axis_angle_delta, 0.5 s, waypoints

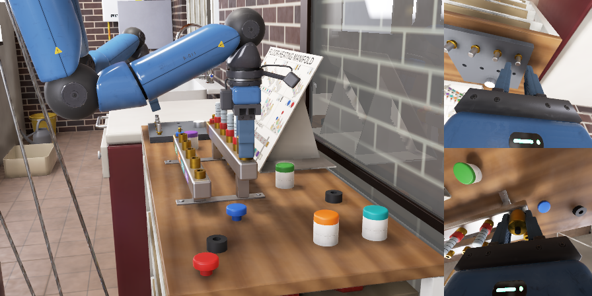R 461 -182 1013, 0 0 -100, -13 -99 0, 33. L 334 556 979, 26 0 -97, 0 100 0, 30. Base. Camera 245 -1114 1261, 17 95 -25, 98 -19 -2

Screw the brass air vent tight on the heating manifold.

right position: -0.1 -0.1 0.1; rotation: 0.00 0.00 -1.00 49.3; gripper: 0.0
left position: 0.0 0.0 0.0
base: 0.0 0.0 0.0
